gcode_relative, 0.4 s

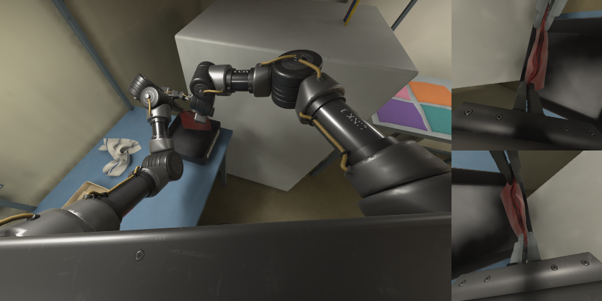R 646 75 166, 55 11 -83, 81 -28 51, 5. L 691 189 162, 37 -39 -84, -81 30 -50, 4. Base. Head -3 57. Camera 120 -3 672, 54 -3 -84, -5 -100 0

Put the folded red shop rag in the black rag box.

T1 G91 G1 X-6.0 Y3.8 Z-25.3 A0.5 B0.5 C0.0 S2.1
T2 G91 G1 X-6.3 Y2.9 Z-23.4 A0.2 B0.7 C0.1 S2.3
